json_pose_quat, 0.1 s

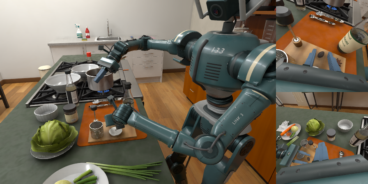R 535 -249 205, 72 31 -62, 39 -92 -1, 0. L 488 -125 33, 0 -76 -65, -100 -1 0, 38. Base. Camera 628 543 513, -33 -84 -44, -93 37 -1
{"right": {"position": [0.535, -0.249, 0.205], "rotation": [0.090, -0.882, -0.179, -0.426], "gripper": 0.000}, "left": {"position": [0.488, -0.125, 0.033], "rotation": [0.298, 0.644, -0.639, 0.298], "gripper": 0.038}, "base": [0.000, 0.000, 0.000]}

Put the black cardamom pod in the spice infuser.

{"left": {"position": [0.488, -0.125, 0.030], "rotation": [0.297, 0.644, -0.638, 0.299]}, "base": [0.000, 0.000, -0.001]}
